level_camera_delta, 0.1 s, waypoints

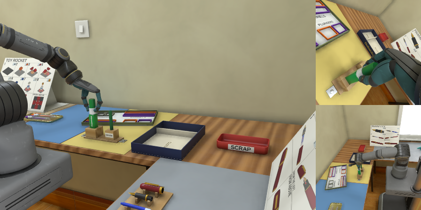R -252 263 1006, 0 100 0, 99 0 -15, 18, tips 12 23 105, 18 54 106, 4 52 105. Base. Camera 1117, -1 25 97, 100 4 0

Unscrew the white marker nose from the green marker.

R499500500501403499485t501515496i498488496m500496499 B500500500
